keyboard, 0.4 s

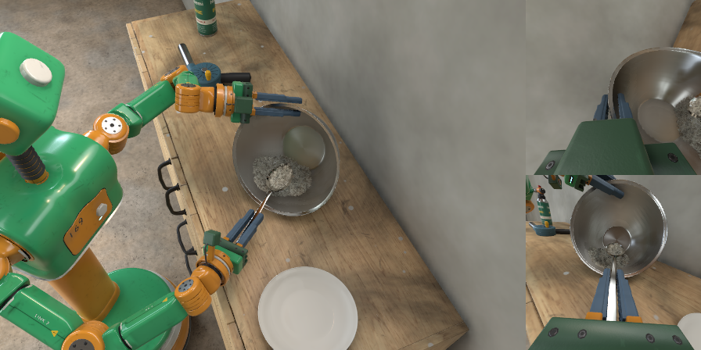R -18 807 495, 47 20 86, 88 -5 -47, 12. L 70 655 680, 98 17 6, -10 83 -55, 16. Camera 878, 0 80 60, 100 0 0

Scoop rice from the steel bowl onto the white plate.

R> d22 f4 w1 k12 q1 l10 x4 L> x16
